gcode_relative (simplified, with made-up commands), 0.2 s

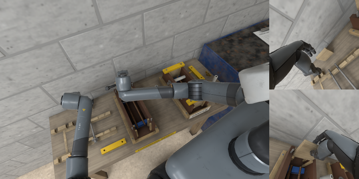R 660 4 193, 16 -7 -99, 90 -41 17, 2, tips 17 36 123, 25 64 124, 6 45 63, -14 43 57. L 668 302 197, 5 25 -97, -97 24 1, 57, tips 17 -9 123, 27 -83 125, 6 -83 125, -16 -84 121. Base. Camera 99 185 931, 52 -23 -82, -53 -84 -10

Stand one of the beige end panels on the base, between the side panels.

T1 G91 G1 X-0.6 Y-0.6 Z-14.1 A0.0 B0.0 C0.0 S0.0
T1 M100 (thumb) -1.1 -0.3 -0.4
